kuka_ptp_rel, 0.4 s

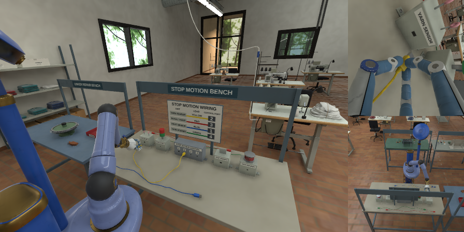R joints -33 47 8 106 63 -42 27, 613 266 923, 81 -5 -59, 24 -88 41, 9, tips 0 -14 145, 6 3 143, -13 8 145. Torso joints 580. Base. Camera -237 -474 1604, 84 40 -37, 42 -91 -5

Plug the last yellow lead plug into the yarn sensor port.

PTP_REL {A1 0.84, A2 2.44, A3 -0.43, A4 -5.57, A5 2.34, A6 3.49, A7 -4.30}
GRIP(0.0)
